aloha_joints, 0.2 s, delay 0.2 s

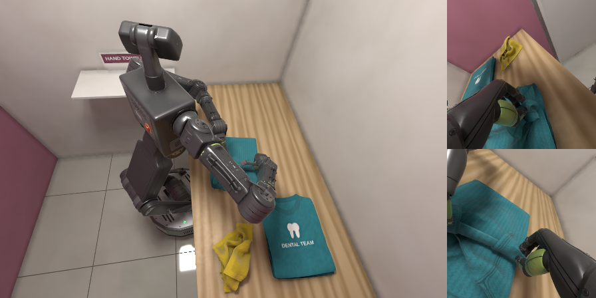R joints 60 95 -97 120 94 -23 -31, 318 -348 64, -1 1 -100, 72 69 0, 2, tips 17 43 122, 20 62 126, 4 58 125, -13 53 122, -28 54 109. L joints 56 -9 -97 99 62 -56 -9, 162 -225 64, 0 -2 -100, 44 90 -2, 0, tips 16 -44 122, 23 -58 126, 3 -58 125, -13 -53 123, -28 -54 109. Torso joints 464. Base. Camera -212 -620 1020, 40 40 -82, 77 -63 7
[0.983, -0.153, -1.689, 1.726, 1.087, -0.984, -0.162, 0.00, 0.016, -0.044, 0.122, 0.023, -0.058, 0.126, 0.003, -0.058, 0.125, -0.013, -0.053, 0.123, -0.028, -0.054, 0.109, 1.047, 1.653, -1.690, 2.092, 1.639, -0.394, -0.538, 0.02, 0.017, 0.043, 0.122, 0.020, 0.062, 0.126, 0.004, 0.058, 0.125, -0.013, 0.053, 0.122, -0.028, 0.054, 0.109, 0.464, 0.000, 0.000, 0.000]

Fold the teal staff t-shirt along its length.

[0.931, -0.155, -1.668, 1.709, 1.057, -1.011, -0.191, 0.00, 0.021, -0.078, 0.101, 0.019, -0.033, 0.114, 0.004, -0.045, 0.119, -0.013, -0.052, 0.122, -0.027, -0.053, 0.109, 1.037, 1.648, -1.703, 2.079, 1.653, -0.375, -0.563, 0.00, 0.021, 0.077, 0.101, 0.020, 0.035, 0.114, 0.004, 0.047, 0.120, -0.013, 0.053, 0.122, -0.028, 0.054, 0.109, 0.466, 0.000, 0.000, 0.000]
